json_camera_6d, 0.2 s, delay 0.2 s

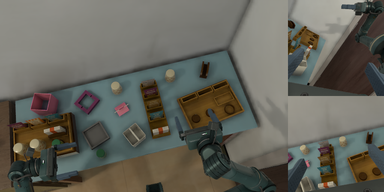R 175 73 875, -17 -61 78, 97 -23 3, 110. L -267 238 948, 97 -21 8, 21 74 -64, 110. Base. Camera 1236, -7 -35 -93
{"right": {"position": [0.175, 0.073, 0.875], "rotation": [-0.166, -0.760, -0.628, 0.972, -0.234, 0.026], "gripper": 0.110}, "left": {"position": [-0.267, 0.238, 0.948], "rotation": [-0.076, -0.639, -0.765, 0.210, 0.740, -0.639], "gripper": 0.110}, "base": [0.000, 0.000, 0.000]}

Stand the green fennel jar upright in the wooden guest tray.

{"right": {"position": [0.175, 0.073, 0.874], "rotation": [-0.166, -0.760, -0.629, 0.972, -0.234, 0.025], "gripper": 0.110}, "left": {"position": [-0.267, 0.239, 0.947], "rotation": [-0.076, -0.638, -0.766, 0.210, 0.741, -0.638], "gripper": 0.110}, "base": [0.072, 0.004, -0.029]}
